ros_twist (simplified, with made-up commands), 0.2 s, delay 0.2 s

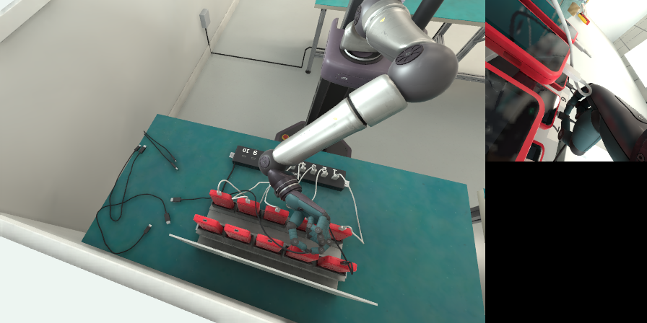R 718 -57 214, 100 7 4, -7 100 6, 1, tips 17 34 106, 19 57 110, 6 45 63, -10 43 56, -22 41 51. Base. Camera 790 -157 754, -42 -18 -89, -29 96 -6

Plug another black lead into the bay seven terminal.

twist: {linear: {x: 0.001, y: -0.001, z: -0.005}, angular: {x: 0.00, y: 0.00, z: 0.00}}
gripper: {position: 0.000}
thumb: {thumb_x: 0.000, thumb_y: 0.000, thumb_z: 0.000}
index: {index_x: 0.000, index_y: 0.000, index_z: 0.000}
middle: {middle_x: 0.000, middle_y: 0.000, middle_z: 0.000}
ring: {ring_x: 0.000, ring_y: 0.000, ring_z: 0.000}
little: {little_x: 0.000, little_y: 0.000, little_z: 0.000}
cmd_vel: {linear: {x: 0.000, y: 0.000}, angular: {z: 0.00}}
